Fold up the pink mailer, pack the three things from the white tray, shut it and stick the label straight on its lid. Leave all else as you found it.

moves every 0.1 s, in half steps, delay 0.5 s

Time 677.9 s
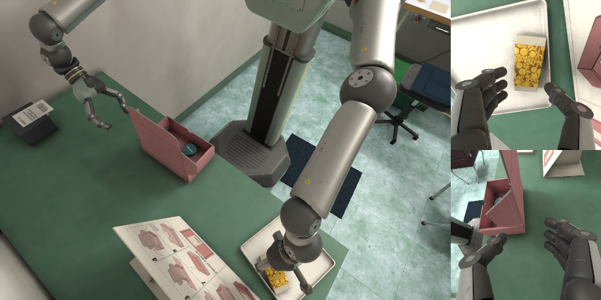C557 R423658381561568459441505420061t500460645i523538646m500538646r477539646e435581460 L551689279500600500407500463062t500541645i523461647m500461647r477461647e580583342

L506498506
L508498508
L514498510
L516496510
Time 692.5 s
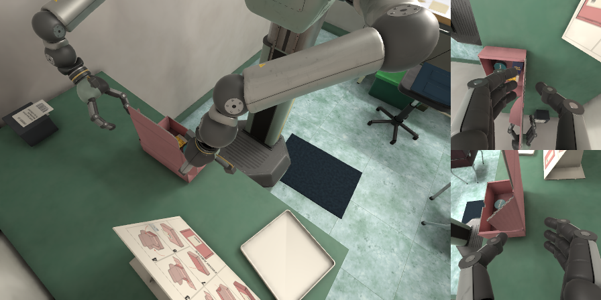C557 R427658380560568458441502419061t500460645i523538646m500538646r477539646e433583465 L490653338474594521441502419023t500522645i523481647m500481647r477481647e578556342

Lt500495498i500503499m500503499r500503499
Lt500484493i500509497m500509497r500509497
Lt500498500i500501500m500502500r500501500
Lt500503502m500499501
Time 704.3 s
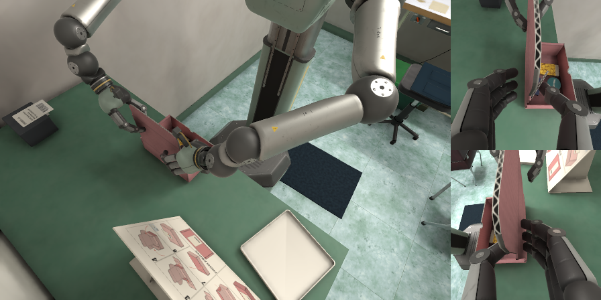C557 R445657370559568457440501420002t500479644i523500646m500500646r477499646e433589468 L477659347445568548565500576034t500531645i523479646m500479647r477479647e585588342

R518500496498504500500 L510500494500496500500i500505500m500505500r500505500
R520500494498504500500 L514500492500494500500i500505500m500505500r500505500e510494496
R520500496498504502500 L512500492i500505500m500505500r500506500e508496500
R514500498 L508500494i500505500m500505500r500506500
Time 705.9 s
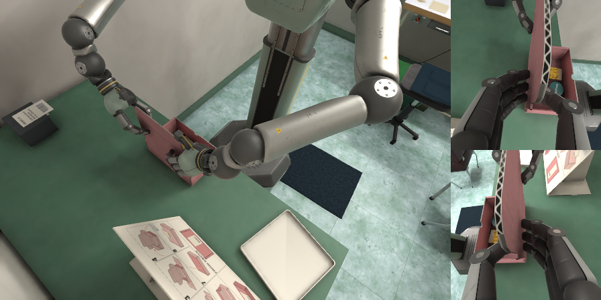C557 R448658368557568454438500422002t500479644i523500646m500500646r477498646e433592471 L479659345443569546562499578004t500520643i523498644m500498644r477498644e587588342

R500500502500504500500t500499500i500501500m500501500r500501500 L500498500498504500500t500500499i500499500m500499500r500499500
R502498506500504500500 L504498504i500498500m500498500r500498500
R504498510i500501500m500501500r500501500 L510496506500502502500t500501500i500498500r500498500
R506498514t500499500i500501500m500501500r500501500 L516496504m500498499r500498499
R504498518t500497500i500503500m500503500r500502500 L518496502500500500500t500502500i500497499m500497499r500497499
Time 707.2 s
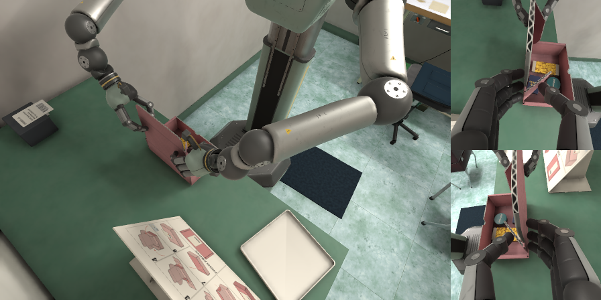C557 R447657375556568453436500423032t500467645i523516646m500516646r477514646e431593479 L485659344444569546564500577034t500534644i523482645m500482645r477482645e593588341

R492452510502500504500t500501500e490468502 L516508496502506500500t500511500i500488500m500488500r500488500
R490432514504500506500t500502500 L520512494504508500500t500511500i500487500m500488500r500488500
R486418516506500506500t500503500r500501500 L526520491504510500500t500514500i500487500m500488500r500488500
R488414514506500506500t500503500 L532528491506512500500t500513500i500488500m500488500r500488500
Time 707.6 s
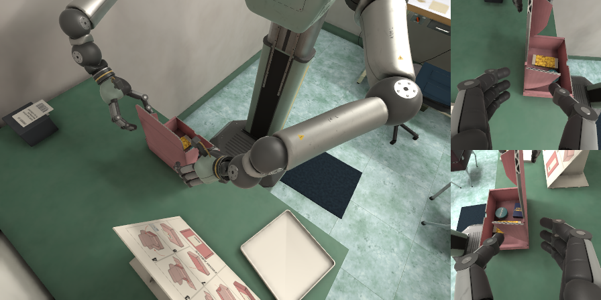C557 R442656379556568453436500423065t500452645i523535647m500535647r477536646e430591481 L490659340444568547564500577070t500550644i523463646m500462646r477462646e596587340

R506416498508498508500t500503500 L528536495508516498500t500513500i500488500m500488500r500488500
R527428477510498508500t500504500e501446460 L522544501510520498500t500510500i500488500m500488500r500488500
R547448455510500508500e505442446 L512548510512520500500t500509499i500488500m500488500r500488500
R559470443510500508500t500504500e514454434 L502548516512520500500t500506498i500491500m500491500r500491500
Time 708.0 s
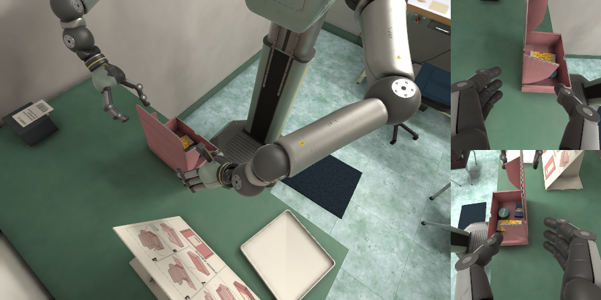C557 R439643381553571455436500423067t500453645i523538646m500538646r477537646e427584484 L494662338447567551568498573095t500561645i523448647m500449647r477448647e594587340

R569476438510498508500t500504500e522466419 L498546520510520500500t500506497m500494500
R569478440508500508500 L498538518508518500500t500503498i500498500r500498500
R563478445508500508500 L500530516506514500500t500502499
R559482451508500508500 L502524518504512500500t500500501
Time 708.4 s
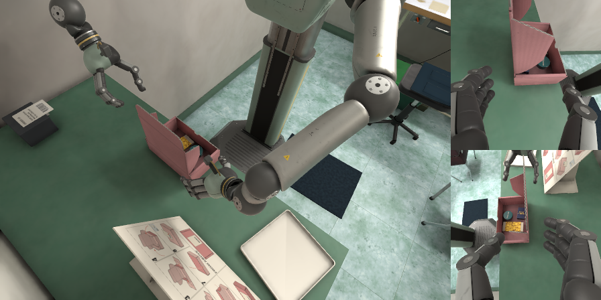C557 R443628377549577460436501423064t500456645i523538646m500538646r477538646e427573478 L499671338455563563577492563123t500575645i523433647m500434647r477434647e580588343

R543486463506500506500t500501500 L504514514504508498500t500498501
R528492479e519480468 L504508510502504498500t500497502
R512494492 Lt500497502
Lt500497502
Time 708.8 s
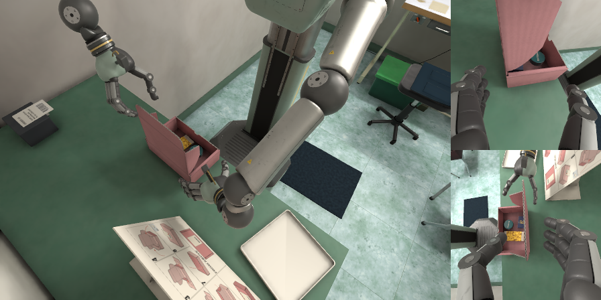C557 R457624364545582466436503423061t500459645i523538646m500538646r477538646e432567463 L498681341464558573585488551126t500579643i523428647m500428647r477428647e562595353

Lt500497501
Lt500497500
hold
Lt500499500
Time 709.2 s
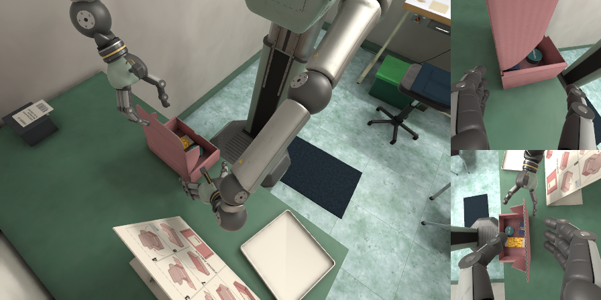C557 R463622358543585468436503423060t500460645i523538646m500538646r477538646e436563455 L498683343468557576587486547126t500578644i523428647m500428647r477428647e559599356

L504496506
R502500502 L504496508
hold
hold
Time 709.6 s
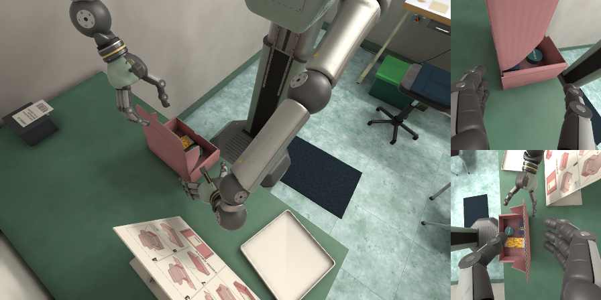C557 R463622358543585468436503423060t500460645i523538646m500538646r477538646e436563455 L498683343468557575587486548126t500574645i523428647m500428647r477428647e559599356

L504496504
hold
R502500502t500504500i500497500m500497500r500497500 L502496506
R504504502t500507500i500493500m500493500r500493500 L502498510
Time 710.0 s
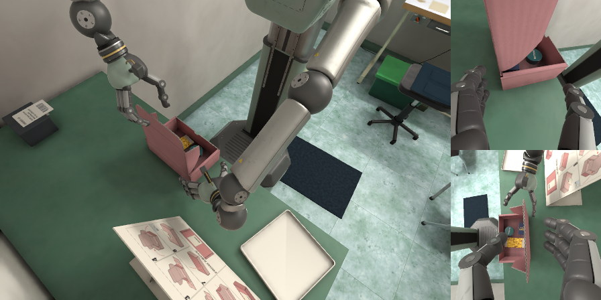C557 R463622358543584468436503423060t500460645i523538646m500538646r477538646e436563455 L498683343467557575587486548126t500574645i523428647m500428647r477428647e560598356

R506512500502500500500t500510500i500490500m500490500r500490500 L500502514
R508522498t500512500i500488500m500488500r500488500 L496504520500502502500
R510532496502502500500t500512500i500488500m500488500r500488500 L493506528
R512540496502502498500t500512500i500489500m500488500r500488500 L491510532
R514538496502502498500t500504499i500500501m500500501r500499500 L493510532502500500500
R512534496502502498500t500507498i500497499m500497499r500497499 L493508530
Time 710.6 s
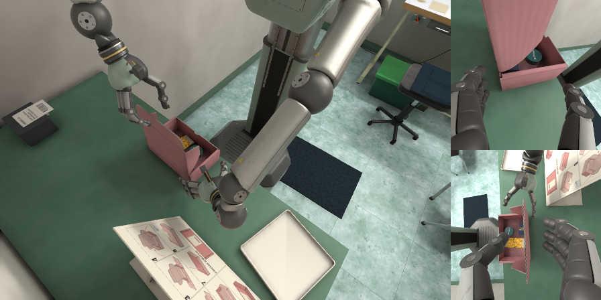C557 R463624358543585468436504423050t500464645i523533646m500533646r477533646e436564455 L498684344467557575587487548126t500574645i523428647m500428647r477428647e560598356

R508524496t500502500i500499500m500499500r500499500 L497504524
R506516500502500500500t500504500i500495500m500494500r500495500 L498502516
R506508502t500503501 L500500510
Rt500502500i500499500m500499500r500499500
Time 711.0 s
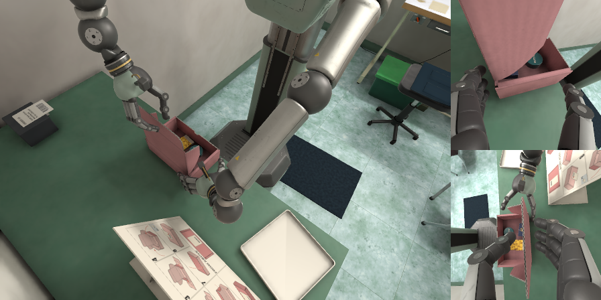C557 R466632356543585470435506424026t500476645i523521647m500521647r477520647e438568453 L496686350468556576587487547126t500574645i523428647m500428647r477428647e559599357

Rt500508498i500496499m500496499r500497499
Rt500501500i500498500m500499500r500499500
Rt500503499i500498500m500498500
Rt500499501
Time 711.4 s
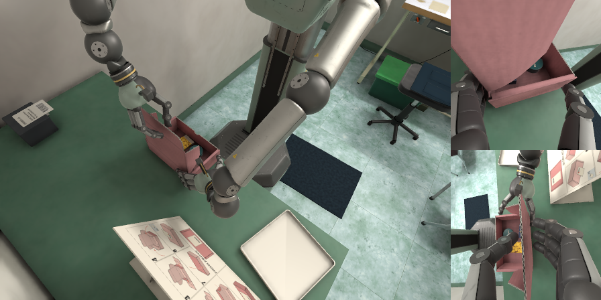C557 R467636355544585470435507424021t500480645i523519647m500518647r477518646e439570451 L494687353468556576587487547126t500574645i523428647m500428647r477428647e559600357

Rt500503501i500497500m500496500r500497500
Ri500495500m500495500r500496500
Rt500504500m500495500r500496500
Rt500505500i500495500m500495500r500496500
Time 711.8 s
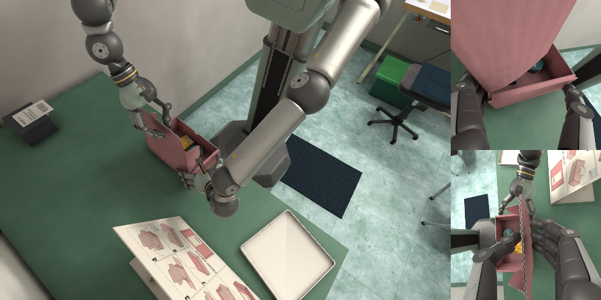C557 R467636355544585470435507424015t500483644i523516646m500516647r477517646e439570451 L494687353468556576587487547126t500574645i523428647m500428647r477428647e559600357

Rt500505500i500495500m500495500r500496500
Rt500505500i500495500m500495500r500496500
Rt500505500i500495500m500495500r500496500
Rt500500499i500495500m500499500r500496500
Rt500500499r500495500
Rt500503499i500499499m500497499r500499500
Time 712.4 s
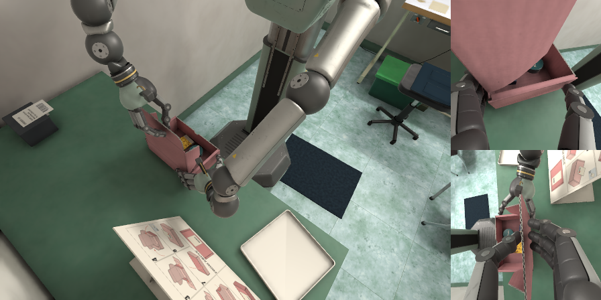C557 R467636355544585470435507424005t500487645i523511647m500510647r477512646e439570451 L494687353468556576587487547126t500574645i523428647m500428647r477428647e559600357

R502498502t500513495i500496497m500493497r500497498
Rt500521490i500492496m500489495r500493496
Rt500524487i500489495m500487494r500490495
R502498504496500502500
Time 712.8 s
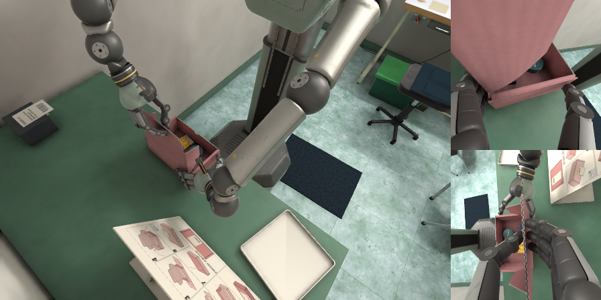C557 R467636355544585470435507424000t500489646i523507647m500507647r477509647e439570451 L494687353468556576587487547126t500574645i523428647m500428647r477428647e559600357

R506498508490500508500r500489495
R510500514480500518500i500489495
R514502518467500529500m500486494
R519504524459500535500e466526579
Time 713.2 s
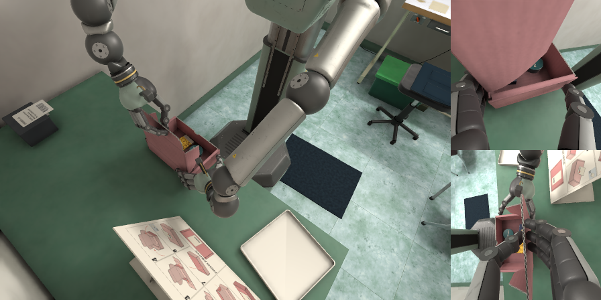C557 R467636355544585470435507424000t500491645i523506646m500506647r477507646e439570451 L494687353468556576587487547126t500574645i523428647m500428647r477428647e559600357

R521508526453500539500i500487494r500491496e472530579
R521512524451500543500e480536572
R521516522451500543500t500520489i500485493m500486493e488542564
R521520522453500541500 L504498502500502500500
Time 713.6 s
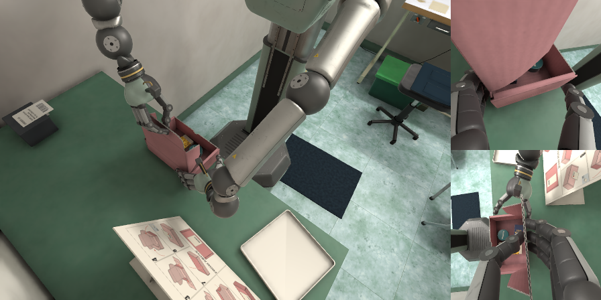C557 R468636356535585461435492424000t500492644i523506646m500506647r477507646e436572457 L494688353468556576587487547126t500574645i523428647m500428647r477428647e559600357

R518522520459500537500i500482492m500485493
R516524516461500537500e513590556 L502498504
R512528512463500535500e527608553 Li500502500
R508530510467500533500t500518491i500479491m500483492r500492496e537608545
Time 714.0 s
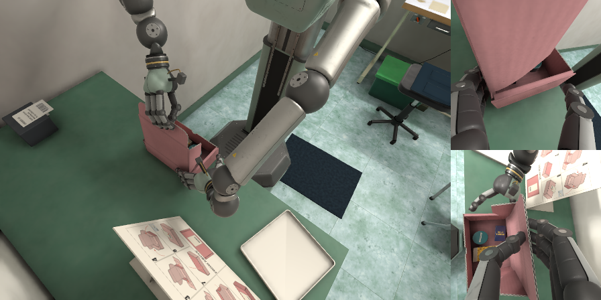C557 R472637361509570429446443438000t500493644i523509647m500507647r477506646e428580477 L494687353468556576587487547126t500574645i523427647m500428647r477428647e559600357

R506534510467500535500e547606533 Li500503501
R506538508463502539500t500519490i500483493m500485493r500491495e561610523
R504542508459504543500e564602508 Li500504502
R502544506455504545500 Li500505502
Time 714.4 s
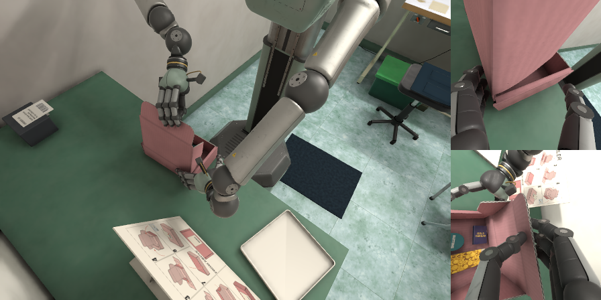C557 R475639364495545411463416460000t500494643i523511648m500508647r477506646e430597490 L495687353468556576588487546126t500574645i523426646m500428647r477428647e558600358

R500542504453504547500
R500536504455504545500t500519489i500486495r500488494 Li500506502
R500532504457504541500
R500524502467504533500 Li500506502
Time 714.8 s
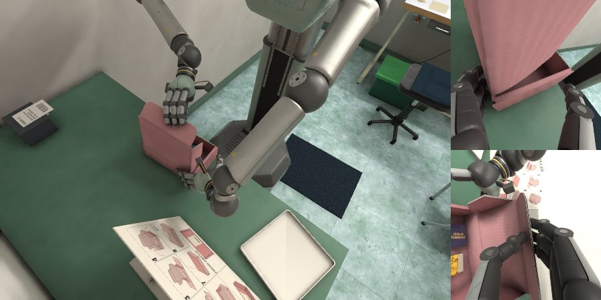C557 R476643366488521403482403482000t500494643i523510647m500508648r477507646e438613496 L495687353468556576588486546126t500574645i523426646m500428647r477428647e558600358

R500518502479504523500e533524469 Li500507502
R500510502490502512500e518510480
hold
Li500506503
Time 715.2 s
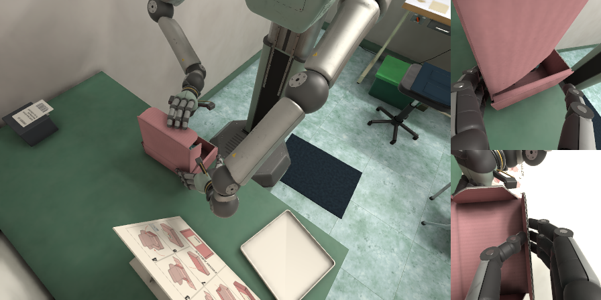C557 R476649366487482402512402516000t500494644i523510647m500508647r477507646e450629494 L494687353468556577588487546126t500574645i523426646m500428647r477428647e558600358

hold
Rt500516491i500488496m500488495r500491496 Li500507503
R500502502508502496500t500506497i500495498m500495498r500497498 Li500507502
R502498504516502488500t500499500i500501500m500501500r500501500
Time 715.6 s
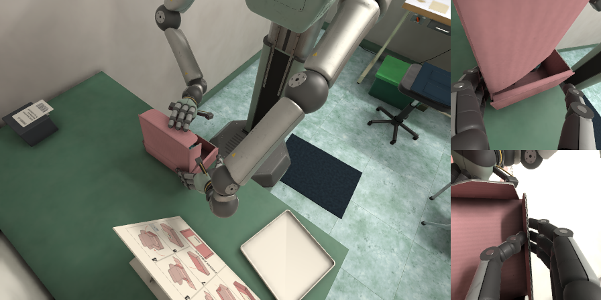C557 R476651366490467406524408530000t500494644i523510647m500508647r477507646e457634489 L494687353469556577588487546126t500574645i523427646m500428647r477428647e558600358

R502490506529502475500
R502482506543500465500t500499500i500501500
R504476506549498459500i500501500m500500499r500499500e441442529
R504474506551498457500t500497500i500502500m500501499r500501499e440434519 Li500503501
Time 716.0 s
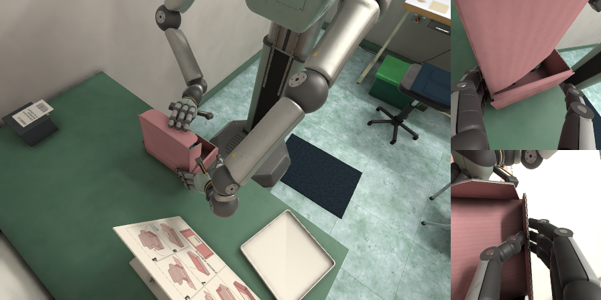C557 R476651366489469406523407528000t500493644i523510647m500508647r477507646e456634489 L494687353469556577588487546126t500574645i523428647m500428647r477428647e558600358

R504474506549500459500t500493500i500505500m500506499r500505499e446432511
R504474506545500463500t500489500i500508499m500510498r500509498e450428503 Li500501500
R506472506541498465500t500487500i500510499m500514498r500513498e446412489 Li500499499
R508472506533498471500t500486500i500511499m500512499r500513499e451408475 Li500496499
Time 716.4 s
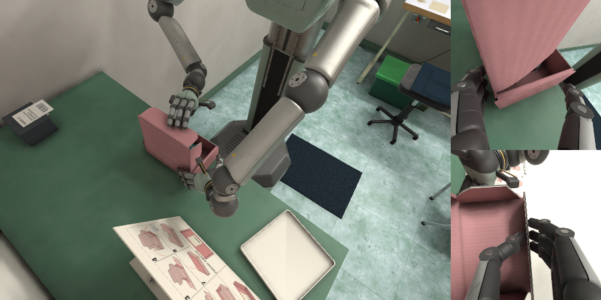C557 R476649367485494401503400505001t500492644i523512648m500511648r477511647e450629495 L495687353469556577588486546126t500574645i523431648m500428647r477428647e558600358

R510472508531500473500t500486501i500511500m500511501r500512501e461416467 Li500496499
R512472508531498473500t500486501i500512500m500509501r500510501e475432461
R510470504533500473500t500486501i500512500m500510501r500510501e483438444
R510468498537502471500t500488500i500510500m500509500r500509500e490440426
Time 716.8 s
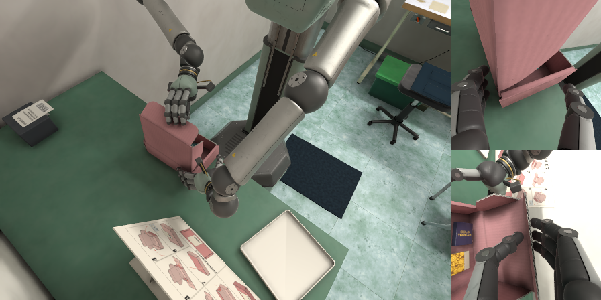C557 R477643368490536407472410468018t500483644i523518647m500519646r477519646e435610497 L495688353469556577588486546126t500574645i523432648m500428647r477428647e558600358

R508468490539502471500e496436418
R497472470537506473500m500504500
R489478446535510477500
R484480436534510481500
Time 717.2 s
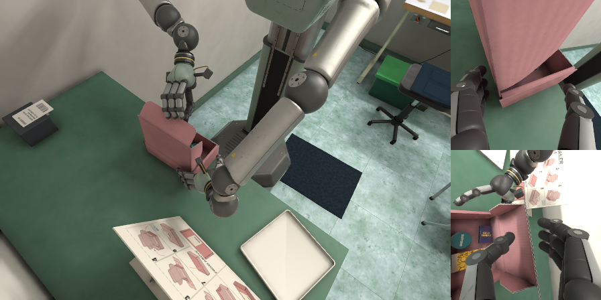C557 R479638370498554416458423452042t500470645i523530647m500530647r477530646e430597492 L495688353469556577588486546126t500574645i523429647m500428647r477428647e558600358

R484480436532510483500
R489484450524508487500
R495490470514504492500
R498494486506502496500
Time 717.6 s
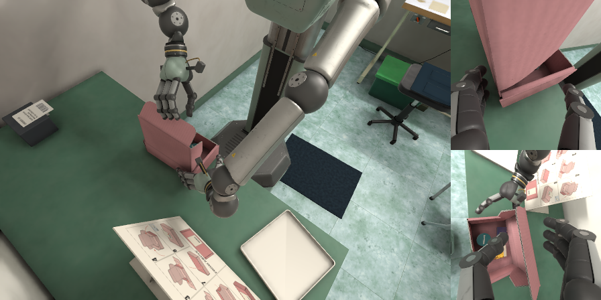C557 R478632363508575435441451436059t500461645i523537647m500538647r477538646e430582471 L495687353469556577588486546126t500574645i523429647m500428647r477428647e558600358

R498496498502502500500
hold
hold
R508506500506494498500 L504498506500498500500
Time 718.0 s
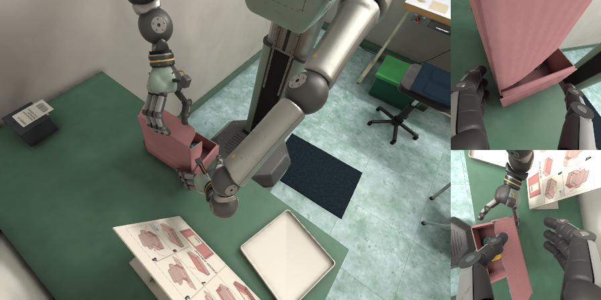C557 R475629352513585449433469432060t500460645i523537647m500538647r477538646e437576455 L495688353469556577588486546126t500574645i523429647m500428647r477428647e558600358

R514516498512488494500 L504498508500496500500
R526528501518482492500 L506498510500492500500
R536538513520478492500 L508498512500488500500
R543536535512486500500 L508498514500488500500
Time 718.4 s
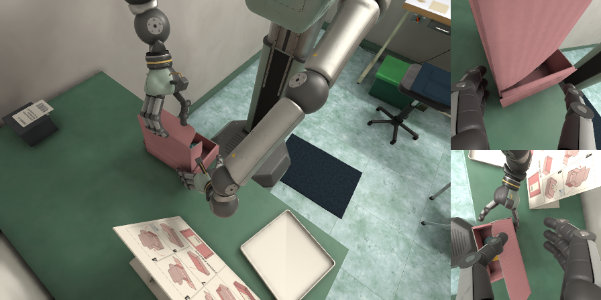C557 R475629352513585450432470432060t500460645i523537647m500538647r477538646e437575454 L495687353469556577588486546126t500574645i523429647m500428647r477428647e558600358

R545534555500498506500 L508498516500490500500
R544534565492502510500e481528536 L506494514500494500500
R539540563490504510500e483530536 L504494510500496500500
R535548557490504508500e487536534
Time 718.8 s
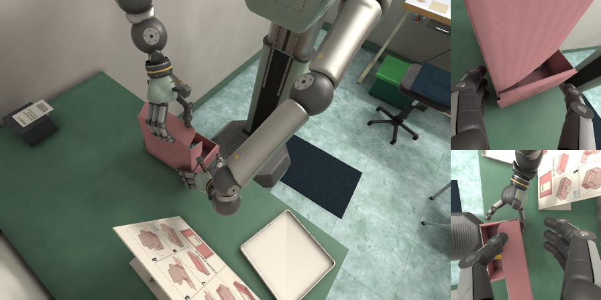C557 R480635352523590462440482422060t500461645i523538647m500538647r477538646e441576448 L495688354464556575585486551126t500574645i523429647m500428647r477428647e563599354

R533554549490502506500
R529554541490502506500t500498501
R525554535490502506500
R517548526494502504500
